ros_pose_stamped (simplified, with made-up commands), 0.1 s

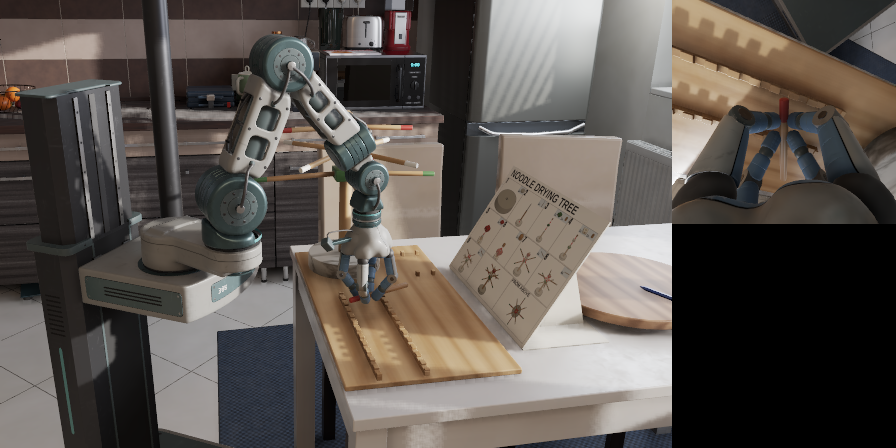R 411 163 812, 3 3 -100, -14 99 2, 17, tips 0 -18 157, 18 0 157, 0 18 157, -18 0 157. Base. Camera 816 -1086 1439, -34 88 -34, 93 36 1
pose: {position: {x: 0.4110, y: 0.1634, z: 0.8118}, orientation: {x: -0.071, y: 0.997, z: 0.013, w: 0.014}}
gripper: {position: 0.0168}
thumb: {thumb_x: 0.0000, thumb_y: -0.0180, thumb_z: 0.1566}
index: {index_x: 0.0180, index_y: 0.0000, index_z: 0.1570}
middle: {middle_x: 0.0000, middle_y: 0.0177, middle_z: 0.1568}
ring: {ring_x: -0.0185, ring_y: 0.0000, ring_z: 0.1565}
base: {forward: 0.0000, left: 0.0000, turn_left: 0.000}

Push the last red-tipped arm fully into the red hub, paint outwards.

pose: {position: {x: 0.4115, y: 0.1641, z: 0.8174}, orientation: {x: -0.071, y: 0.997, z: 0.012, w: 0.013}}
gripper: {position: 0.0020}
thumb: {thumb_x: 0.0000, thumb_y: -0.0096, thumb_z: 0.1525}
index: {index_x: 0.0034, index_y: 0.0000, index_z: 0.1498}
middle: {middle_x: 0.0000, middle_y: 0.0046, middle_z: 0.1505}
ring: {ring_x: -0.0052, ring_y: 0.0000, ring_z: 0.1502}
base: {forward: 0.0000, left: 0.0001, turn_left: 0.000}
